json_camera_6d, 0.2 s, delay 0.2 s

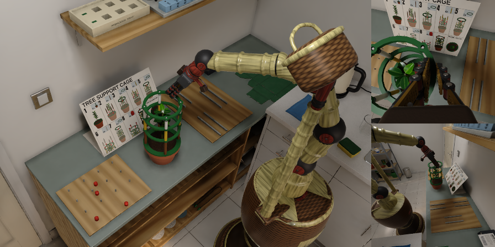R -59 -141 1569, -48 36 80, 52 -62 59, 12. Camera 1463, 6 -66 -75
{"arm": {"position": [-0.059, -0.141, 1.569], "rotation": [-0.708, -0.696, -0.115, 0.515, -0.622, 0.590], "gripper": 0.012}}

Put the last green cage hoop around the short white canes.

{"arm": {"position": [-0.060, -0.135, 1.576], "rotation": [-0.708, -0.697, -0.115, 0.515, -0.621, 0.590], "gripper": 0.000}}
